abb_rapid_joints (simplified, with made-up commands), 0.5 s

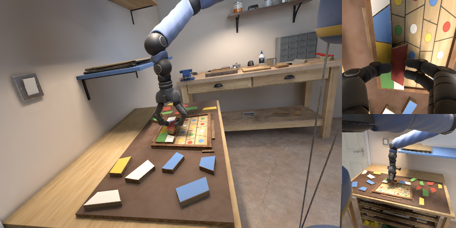R joints 85 52 -113 105 -64 -11 -17, 674 -353 69, 0 0 -100, -93 37 0, 27, tips 0 -27 159, 15 23 160, -15 23 160. Torso joints 904. Base. Camera 718 419 388, -6 -94 -32, -98 11 -16
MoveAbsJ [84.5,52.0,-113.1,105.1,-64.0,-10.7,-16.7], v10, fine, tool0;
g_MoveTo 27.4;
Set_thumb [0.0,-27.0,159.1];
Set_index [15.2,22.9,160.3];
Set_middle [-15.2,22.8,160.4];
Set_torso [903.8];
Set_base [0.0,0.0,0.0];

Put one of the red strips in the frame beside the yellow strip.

MoveAbsJ [84.4,52.2,-113.4,105.4,-63.7,-10.8,-20.5], v10, fine, tool0;
g_MoveTo 12.4;
Set_thumb [0.0,-20.0,155.8];
Set_index [15.2,17.2,157.9];
Set_middle [-15.2,17.0,157.4];
